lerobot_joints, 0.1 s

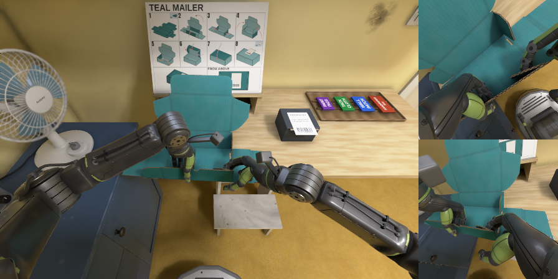R joints 20 46 -44 129 36 -56 83, 385 -53 905, -8 72 -69, 98 -5 -17, 46, tips 15 17 124, 24 78 125, 7 77 126, -10 40 66, -21 39 59. L joints 52 26 -63 106 50 -101 62, 408 66 879, -45 2 -89, -89 6 45, 7, tips 16 -35 124, 21 -56 124, 5 -58 123, -13 -56 122, -28 -58 109. Torso joints 444. Base. Head 0 49. Camera 100 -1 1410, 66 0 -75, 0 -100 0
{"right_j1.pos": 20.2, "right_j2.pos": 45.7, "right_j3.pos": -44.3, "right_j4.pos": 129.2, "right_j5.pos": 36.3, "right_j6.pos": -55.8, "right_j7.pos": 83.5, "right_grip.pos": 48, "right_thumb_x.pos": 15.1, "right_thumb_y.pos": 17.0, "right_thumb_z.pos": 124.0, "right_index_x.pos": 24.1, "right_index_y.pos": 78.1, "right_index_z.pos": 125.2, "right_middle_x.pos": 6.5, "right_middle_y.pos": 77.2, "right_middle_z.pos": 125.8, "right_ring_x.pos": -9.7, "right_ring_y.pos": 40.1, "right_ring_z.pos": 65.9, "right_little_x.pos": -21.0, "right_little_y.pos": 39.1, "right_little_z.pos": 59.5, "left_j1.pos": 52.5, "left_j2.pos": 25.6, "left_j3.pos": -62.8, "left_j4.pos": 106.0, "left_j5.pos": 49.9, "left_j6.pos": -101.1, "left_j7.pos": 62.2, "left_grip.pos": 7, "left_thumb_x.pos": 15.7, "left_thumb_y.pos": -34.8, "left_thumb_z.pos": 123.6, "left_index_x.pos": 21.1, "left_index_y.pos": -55.8, "left_index_z.pos": 124.2, "left_middle_x.pos": 4.6, "left_middle_y.pos": -58.2, "left_middle_z.pos": 123.2, "left_ring_x.pos": -12.6, "left_ring_y.pos": -56.3, "left_ring_z.pos": 121.9, "left_little_x.pos": -27.8, "left_little_y.pos": -57.8, "left_little_z.pos": 109.2, "t1.pos": 443.5, "forward.pos": 0.0, "left.pos": 0.0, "turn_left.pos": 0.0, "pan.pos": 0.1, "tilt.pos": 48.7}

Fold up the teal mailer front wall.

{"right_j1.pos": 20.1, "right_j2.pos": 45.5, "right_j3.pos": -44.4, "right_j4.pos": 129.3, "right_j5.pos": 36.2, "right_j6.pos": -56.0, "right_j7.pos": 83.5, "right_grip.pos": 47, "right_thumb_x.pos": 15.3, "right_thumb_y.pos": 16.9, "right_thumb_z.pos": 123.9, "right_index_x.pos": 24.1, "right_index_y.pos": 76.8, "right_index_z.pos": 125.1, "right_middle_x.pos": 6.5, "right_middle_y.pos": 77.2, "right_middle_z.pos": 124.8, "right_ring_x.pos": -9.7, "right_ring_y.pos": 40.1, "right_ring_z.pos": 65.1, "right_little_x.pos": -21.6, "right_little_y.pos": 39.1, "right_little_z.pos": 59.6, "left_j1.pos": 51.8, "left_j2.pos": 25.5, "left_j3.pos": -63.1, "left_j4.pos": 105.4, "left_j5.pos": 50.5, "left_j6.pos": -100.9, "left_j7.pos": 61.8, "left_grip.pos": 7, "left_thumb_x.pos": 15.7, "left_thumb_y.pos": -36.8, "left_thumb_z.pos": 123.6, "left_index_x.pos": 21.6, "left_index_y.pos": -55.9, "left_index_z.pos": 124.4, "left_middle_x.pos": 4.4, "left_middle_y.pos": -62.4, "left_middle_z.pos": 125.2, "left_ring_x.pos": -12.6, "left_ring_y.pos": -55.9, "left_ring_z.pos": 121.8, "left_little_x.pos": -27.7, "left_little_y.pos": -57.8, "left_little_z.pos": 109.2, "t1.pos": 443.2, "forward.pos": 0.1, "left.pos": 0.0, "turn_left.pos": 0.0, "pan.pos": 0.1, "tilt.pos": 48.7}
